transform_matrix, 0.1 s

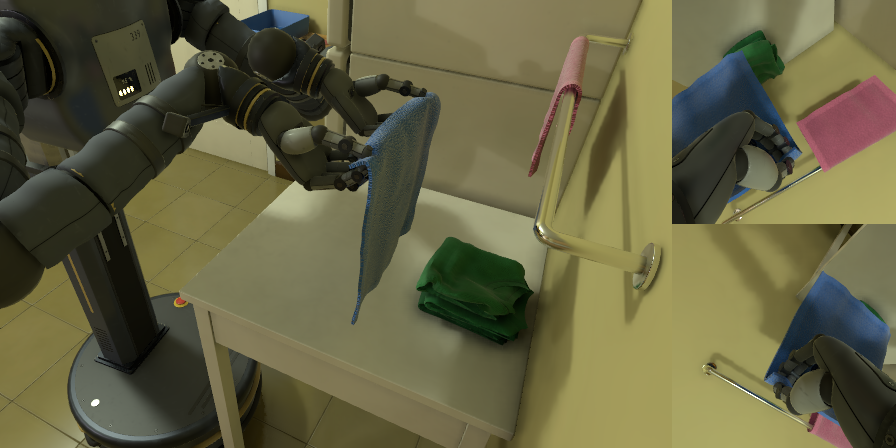R 599 -192 1165, 94 -12 33, 32 -4 -95, 0, tips 16 43 122, 20 57 125, 4 56 124, -13 52 122, -27 54 109. L 621 6 1163, 94 4 33, -33 -1 95, 0, tips 16 -44 121, 21 -58 124, 5 -57 124, -13 -54 122, -28 -56 110. Base. Camera 717 -635 1422, -25 75 -61, 94 34 4
right matrix: -0.125 0.323 0.938 0.599 -0.992 -0.037 -0.120 -0.192 -0.004 -0.946 0.325 1.165; gripper: 0.000; thumb: 0.016 0.043 0.122; index: 0.020 0.057 0.125; middle: 0.004 0.056 0.124; ring: -0.013 0.052 0.122; little: -0.027 0.054 0.109
left matrix: -0.047 -0.327 0.944 0.621 0.999 -0.013 0.045 0.006 -0.003 0.945 0.327 1.163; gripper: 0.000; thumb: 0.016 -0.044 0.121; index: 0.021 -0.058 0.124; middle: 0.005 -0.057 0.124; ring: -0.013 -0.054 0.122; little: -0.028 -0.056 0.110
base: 0.000 0.000 0.000

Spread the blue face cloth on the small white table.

right matrix: -0.134 0.294 0.946 0.605 -0.991 -0.031 -0.131 -0.186 -0.009 -0.955 0.295 1.149; thumb: 0.016 0.050 0.119; index: 0.020 0.049 0.122; middle: 0.004 0.055 0.123; ring: -0.013 0.053 0.122; little: -0.028 0.054 0.109
left matrix: -0.055 -0.292 0.955 0.626 0.998 -0.014 0.054 0.013 -0.003 0.956 0.292 1.147; thumb: 0.016 -0.049 0.119; index: 0.021 -0.053 0.123; middle: 0.005 -0.056 0.123
